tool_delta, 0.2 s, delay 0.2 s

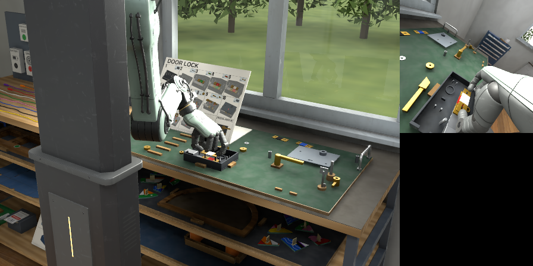R 43 687 1537, 5 100 7, 83 -1 -56, 35, tips 20 19 134, 21 93 135, 8 53 76, -13 51 68. Base. Camera 735, 0 37 93, 100 -1 0

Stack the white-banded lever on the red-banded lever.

R500502504500500500485t500513497i502486496m500500500r500500500 B500500500
